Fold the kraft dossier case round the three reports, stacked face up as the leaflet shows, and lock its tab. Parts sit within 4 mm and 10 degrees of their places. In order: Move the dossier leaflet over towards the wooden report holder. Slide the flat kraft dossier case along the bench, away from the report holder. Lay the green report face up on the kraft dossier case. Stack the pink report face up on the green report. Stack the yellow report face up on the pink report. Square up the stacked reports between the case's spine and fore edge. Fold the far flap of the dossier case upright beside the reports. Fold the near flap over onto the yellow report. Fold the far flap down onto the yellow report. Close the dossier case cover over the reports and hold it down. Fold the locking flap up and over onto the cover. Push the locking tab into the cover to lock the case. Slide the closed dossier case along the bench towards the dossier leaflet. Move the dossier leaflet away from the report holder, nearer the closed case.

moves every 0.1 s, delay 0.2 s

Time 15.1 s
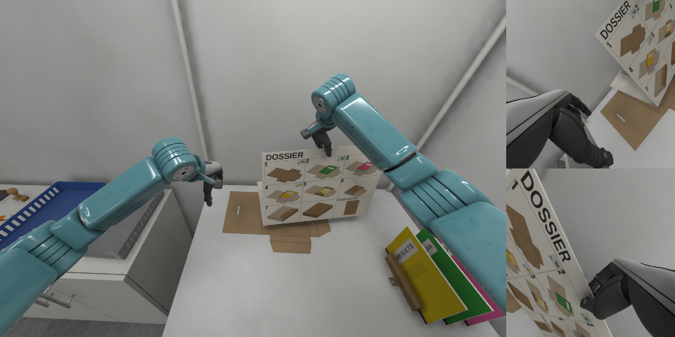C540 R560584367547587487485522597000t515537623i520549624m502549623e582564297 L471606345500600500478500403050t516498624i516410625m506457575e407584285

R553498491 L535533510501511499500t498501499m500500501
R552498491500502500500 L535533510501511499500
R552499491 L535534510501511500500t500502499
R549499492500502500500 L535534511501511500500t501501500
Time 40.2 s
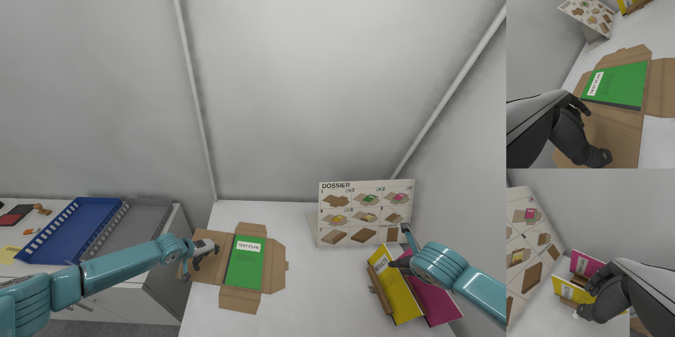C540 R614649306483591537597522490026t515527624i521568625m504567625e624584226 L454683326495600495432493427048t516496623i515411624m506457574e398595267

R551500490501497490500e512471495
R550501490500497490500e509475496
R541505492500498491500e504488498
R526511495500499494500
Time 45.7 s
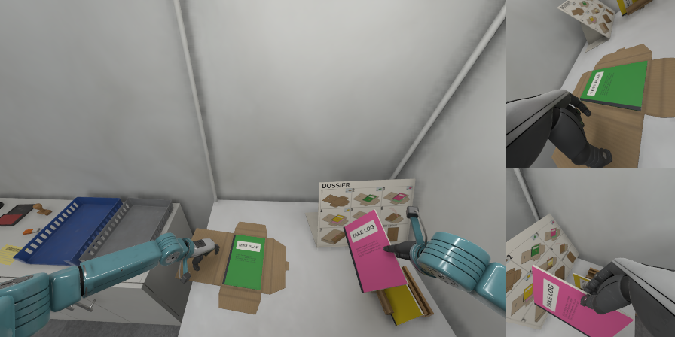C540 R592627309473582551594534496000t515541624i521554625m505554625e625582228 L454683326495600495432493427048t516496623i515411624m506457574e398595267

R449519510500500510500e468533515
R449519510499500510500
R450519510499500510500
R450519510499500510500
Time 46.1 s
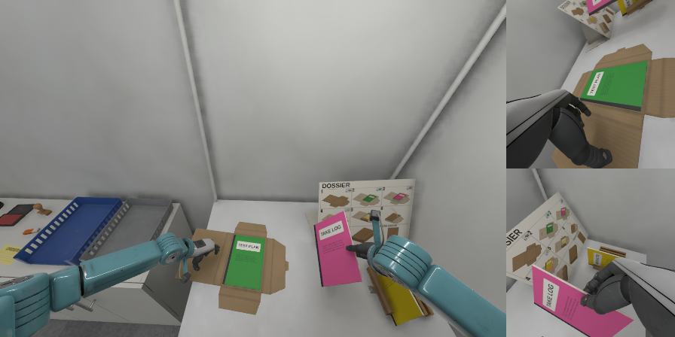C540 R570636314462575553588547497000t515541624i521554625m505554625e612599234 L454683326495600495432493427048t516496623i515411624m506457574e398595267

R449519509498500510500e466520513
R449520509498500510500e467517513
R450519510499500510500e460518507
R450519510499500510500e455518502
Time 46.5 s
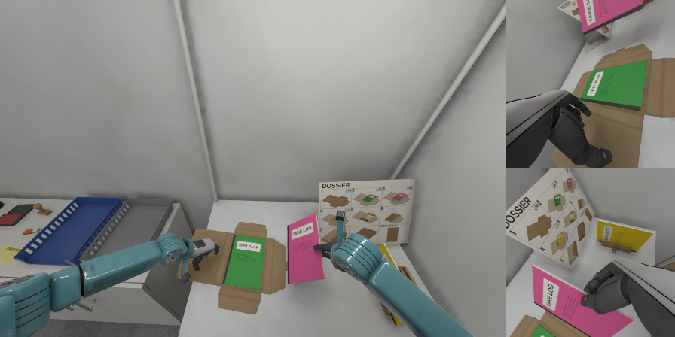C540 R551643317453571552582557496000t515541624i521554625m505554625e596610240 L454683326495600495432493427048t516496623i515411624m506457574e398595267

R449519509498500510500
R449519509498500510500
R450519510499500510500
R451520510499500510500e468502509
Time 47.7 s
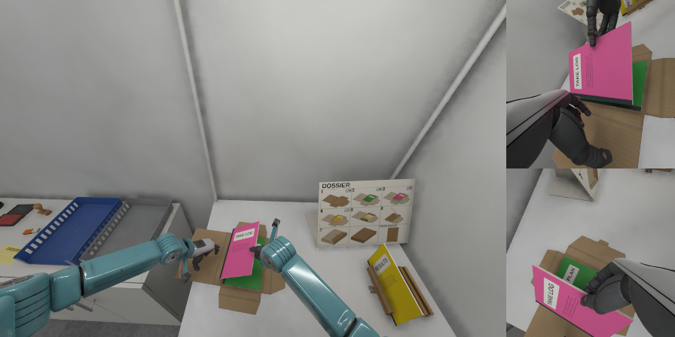C540 R499666327431554549558581491000t516541624i521554625m507554625e559618248 L454683326495600495432493427048t516496623i515411624m506457574e398595267

R500500500500500501500
hold
R501500500t507537479m501489495
Rm502491496
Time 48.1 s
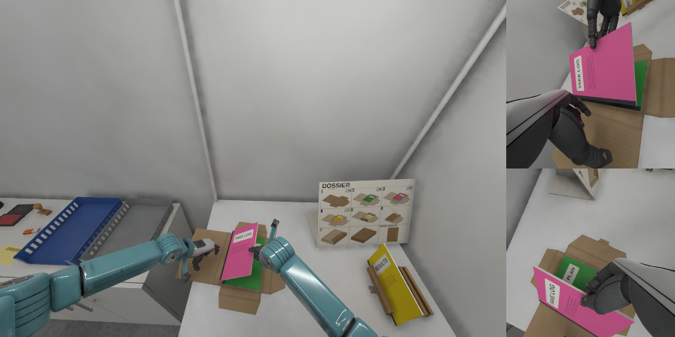C540 R498667327431554548557581491000t515541624i521554625m504553624e559618248 L454683326495600495432493427048t516496623i515411624m506457574e398595267

R501503500 L502501500
R501509500501500500500 L506503501
R502514499 L510504501
R501516499502500500500 L512504501
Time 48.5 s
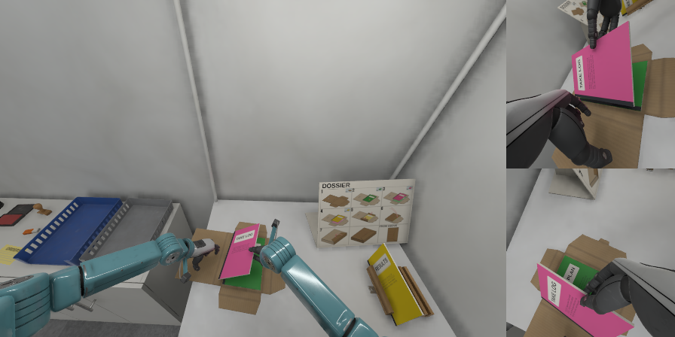C540 R499667327431554548557582491000t516541624i521554625m503553625e559618248 L454683326495600495432493427048t516496623i515411624m506457574e398595267

R501514499t506537479m501489494 L511504501
R501511499 L511505502
R504511500498501499500 L511505502
R509515499494504498500m503491495 L511505501
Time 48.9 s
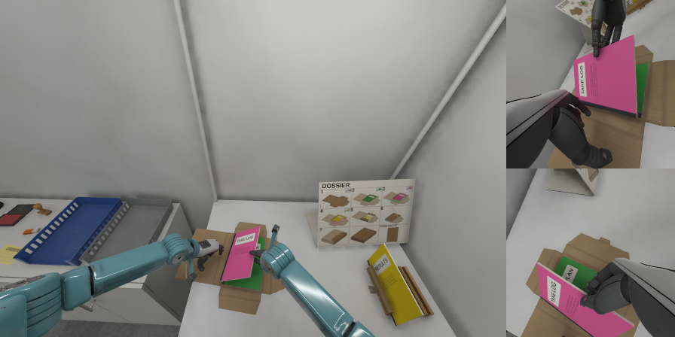C540 R499673327431553550557582493000t516541624i521554625m503553625e559618247 L459685327495600495432493427048t516496623i515411624m506457574e402597268

R512519499491505498500 L510504501
R513522498489505498500 L511504501
R511522499489505498500t505536480i498476487m501487493e496496514 L511505502
R508521500490504498500t505535480m501485492 L511505501
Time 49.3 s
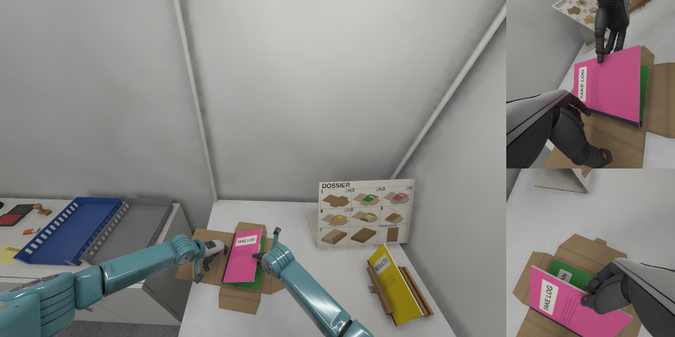C540 R501679327434557549558580486000t515541624i521554625m503554625e557617248 L463687328495600495432493427048t516496623i515411624m506457574e406599269

R506519500491502498500 L508507501
R504514500493501498500t505533481i497474486m499483490 L504510501
R502509500496501498500m495480488 L501512500
R501505499498501498500 L500510500
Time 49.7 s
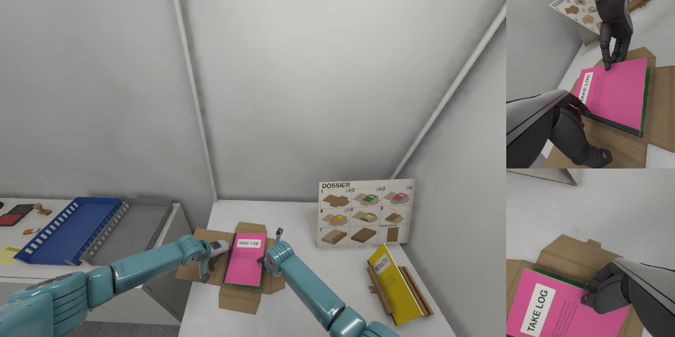C540 R506689326438566543559575470000t516543623i522556626m510556626e555616254 L468689328495600495432493427048t516496623i515411624m506457574e410601270

Rt506532482i497472485m501483490 L500506500
hold
hold
R501500500t504525488i498478490m504488494
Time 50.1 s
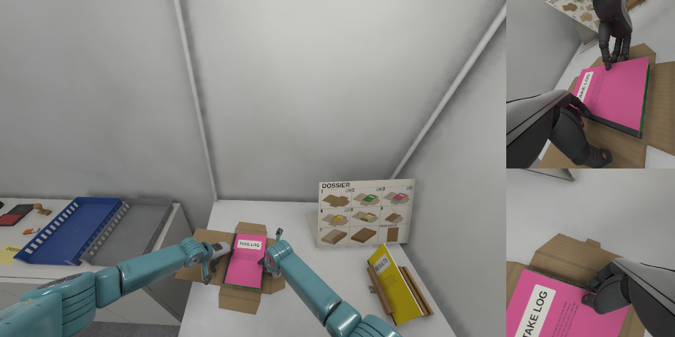C540 R506691326439567542559574467000t515544623i522557626m503557627e554615256 L468692329496600496432494427048t516496623i515411624m506457574e413602271

R501499500t501509497i499492497m502496498
R501498500t500499500i501500500m500501500
Rt500499500i501501500
R502498500t500498500i500500499m500501499
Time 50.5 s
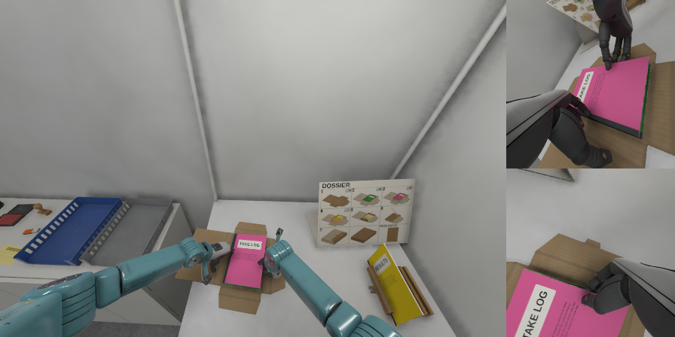C540 R507691326439567541559574468000t515543623i521558626m502557627e554615256 L468692329496600496432494427048t516496623i515411624m506457574e413602271

R502498500t500498500i500501499m500501499 Li500499501
R505498500t500494500i500504499m500505499
R507498500t500486500i499510499m500510498
R512497499t500488501i499510499m502510498
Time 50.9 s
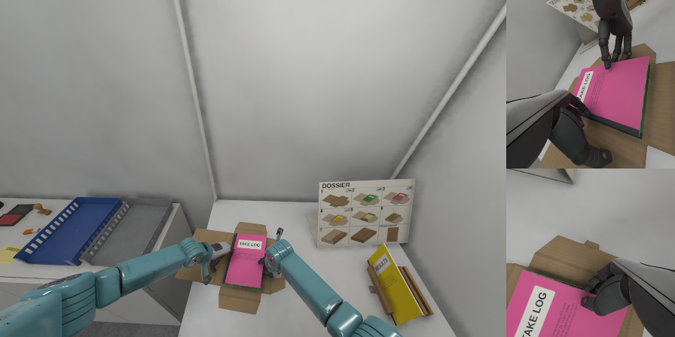C540 R507690326440568541560573467005t515540624i522560626m501560627e554615255 L468692329496600496432494427048t516496623i515411624m506457574e413602271

R517495498i499504500m503506498
R524486496500499500500i500499500
R529476495500499499500m502498500
R536473493500498496500m501497501e533501488 L499497499
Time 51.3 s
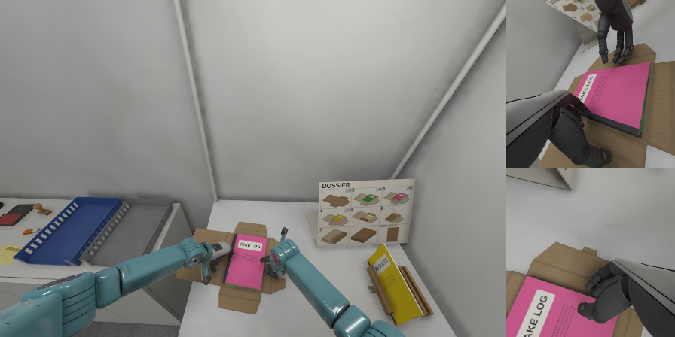C540 R512689325440568541560573467028t515528624i521570625m503571625e558616253 L468693329496600496432494427048t516496623i515410625m506457574e413602270

R542474492500497492500m500497501e535498489 L498491499i500501499
R546476490501496489500e535497489 L494483500
R548478489501496488500e534495488 L487478498
R549478488501496487500e534493489 L472481496
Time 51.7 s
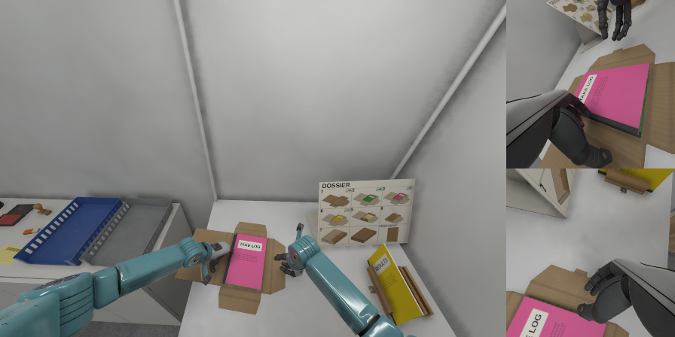C540 R527679322443572540565569469026t515527625i521568625m504568625e571617248 L468691328495600495432493427048t516496623i515410624m506457574e411602270

R550478488501496487500e534491490 L461487495
R549478489501495487500e534489490 L471494496
R549478489501495487500e534487490 L489497498
R550478489501496487500e533484490
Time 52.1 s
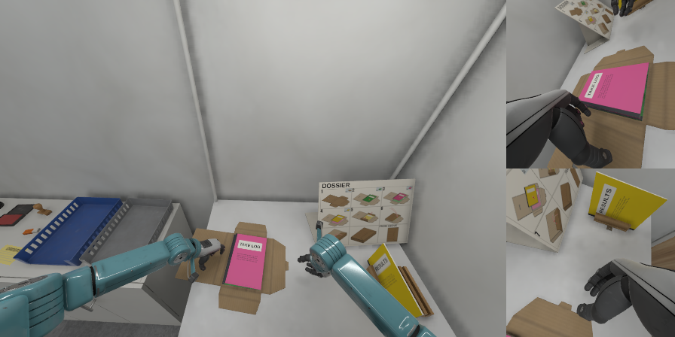C540 R545671318453580538577558473026t515527625i521568625m504568625e586614243 L459684327495600496432493427048t516496623i515411624m506457574e400597268

R550478488500496487500e533482489
R549478488500496487500e533480488
R548479488501495487500e533478488 L499501500
R549479489501495487500e533474487
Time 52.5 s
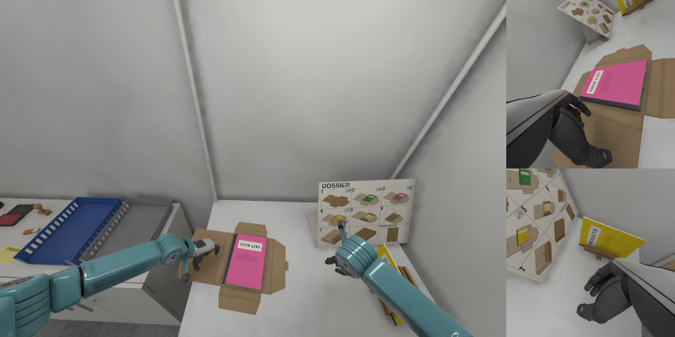C540 R570660313468587537589541480026t515527625i521568625m504568625e600607238 L454683326495600495432493427048t516496623i515411624m506457574e398596267

R550481488501496487500e531471486
R551485488501496486500e530469485
R551489488501495486500
R552494488501495486500
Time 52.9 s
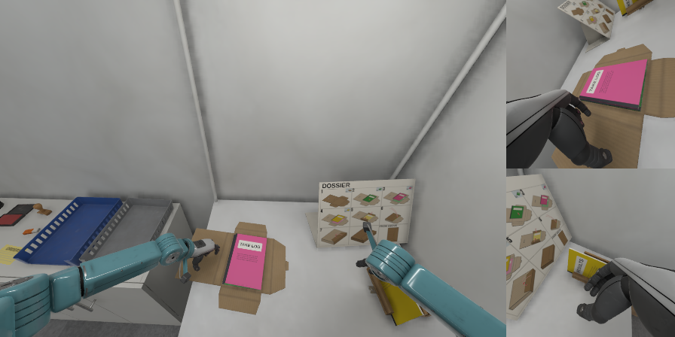C540 R591652308482592536596524487026t515527625i521568625m504568625e614597233 L454683326495600495432493427048t516496623i515411624m506457574e398596267

R549499488501496487500
R536507491501497490500
R521513495500498494500
R510513497
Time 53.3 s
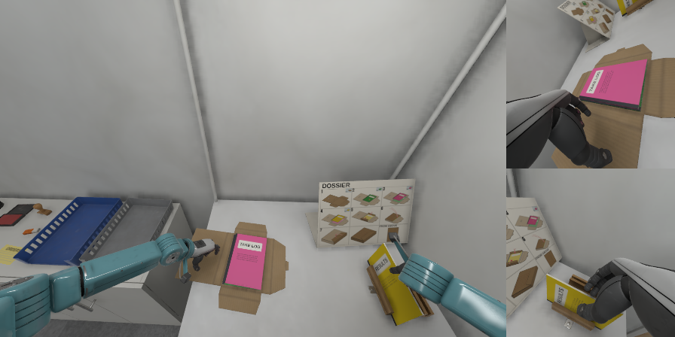C540 R613649302498593537600504494026t515527625i521568625m504568625e624583226 L454683326495600495432493427048t516496623i515411624m506457574e398596267

R505508499500500499500
hold
R500501500
hold
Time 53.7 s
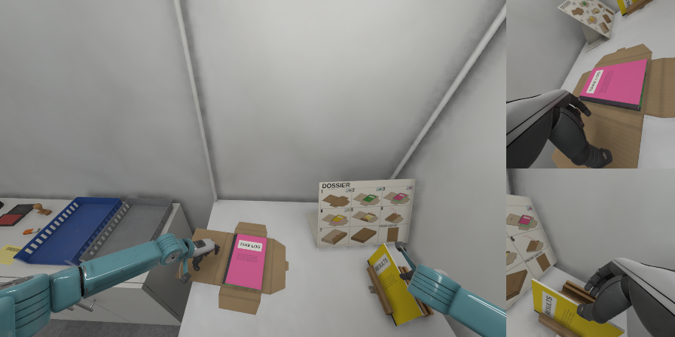C540 R620653301503593537600499496026t515527625i521568625m504568625e625582225 L454683326495600495432493427048t516496623i515411624m506457574e398596267

hold
hold
R498509499t500505500i500496500m500495500
R497517498500500499500e494510501
R498521498t500505500i500496500m500495500
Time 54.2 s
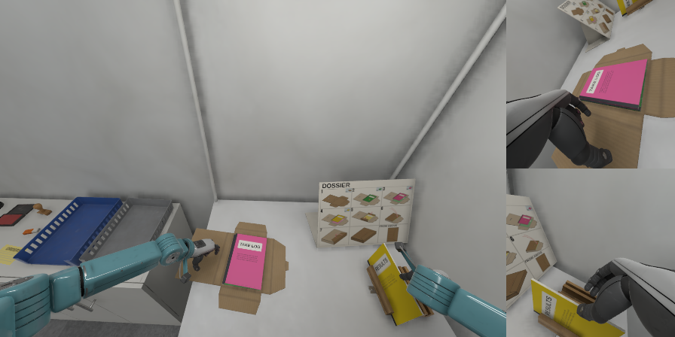C540 R620654301503593537600499496026t515527625i521568625m504568625e625583225 L454683326495600495432493427048t516496623i515411624m506457574e398596267

R500519500t500505500i500496500m500495500
R500512500t500505500i500496500m500495500
Rt500505500i500496500m500495500
Rt500505500i500496500m500495500
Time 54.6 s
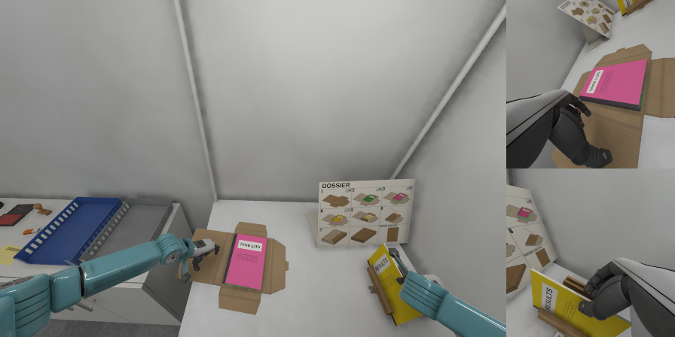C540 R619661301504593537600498496015t515533625i521563625m504562625e622587225 L454683326495600495432493427048t516496623i515411624m506457574e398596267

Rt500505500i500496500m500495500
R500500500t500505500i500496500m500495500
Rt500500499i500496500m500499499
Rt500500499i500495500m500500499
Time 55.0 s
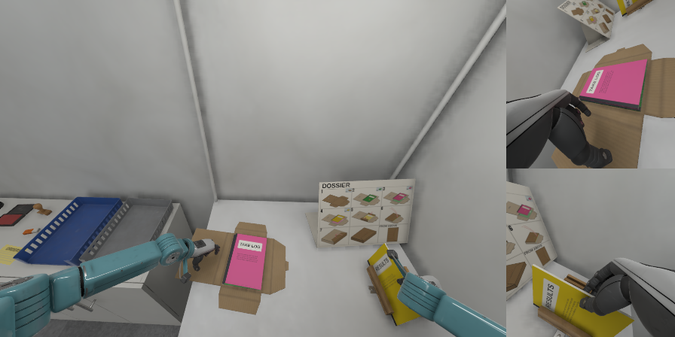C540 R619662300504593537600498496004t515538625i521558625m504556626e621588225 L454683326495600495432493427048t516496623i515411624m506457574e398596267

Rt500504499i500499500m500498499
Rt502520493i499492496m501493497
R500499500t504533485i498483491m501489495
R500492500t505540478i498476487m501485492
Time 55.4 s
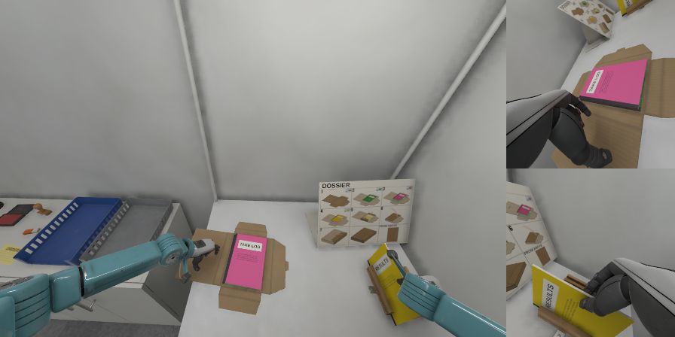C540 R619662300504593537600498496002t515537625i521554626m504555625e621588225 L454683326495600495432493427048t516496623i515411624m506457574e398596267

R500483500
R499475500
R499470500
R499467500
